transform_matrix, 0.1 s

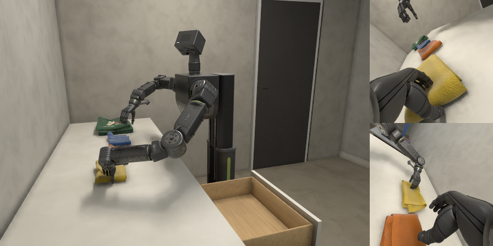R 406 -194 1008, 14 15 -98, 66 72 21, 53, tips 13 7 105, 18 72 105, 3 73 105, -10 73 102, -24 75 92. L 526 139 819, 0 -16 -99, 0 99 -16, 54, tips 13 -9 105, 18 -76 105, 4 -76 105, -10 -74 102, -23 -75 92. Base. Camera 511 1342 1372, -28 -93 -24, -96 29 -2
right matrix: -0.740 0.657 0.141 0.406 0.672 0.724 0.154 -0.194 -0.001 0.208 -0.978 1.008; gripper: 0.053; thumb: 0.013 0.007 0.105; index: 0.018 0.072 0.105; middle: 0.003 0.073 0.105; ring: -0.010 0.073 0.102; little: -0.024 0.075 0.092
left matrix: -1.000 0.003 0.004 0.526 0.003 0.987 -0.163 0.139 -0.004 -0.163 -0.987 0.819; gripper: 0.054; thumb: 0.013 -0.009 0.105; index: 0.018 -0.076 0.105; middle: 0.004 -0.076 0.105; ring: -0.010 -0.074 0.102; little: -0.023 -0.075 0.092
base: 0.000 0.000 0.000

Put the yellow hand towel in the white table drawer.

right matrix: -0.740 0.658 0.140 0.406 0.672 0.724 0.153 -0.194 0.000 0.207 -0.978 1.008; gripper: 0.054; thumb: 0.013 0.006 0.105; little: -0.024 0.076 0.092
left matrix: -1.000 0.003 0.003 0.526 0.003 0.987 -0.159 0.136 -0.003 -0.159 -0.987 0.817; gripper: 0.051; thumb: 0.013 -0.008 0.105; index: 0.018 -0.071 0.105; middle: 0.004 -0.071 0.105; ring: -0.010 -0.070 0.102; little: -0.023 -0.072 0.091
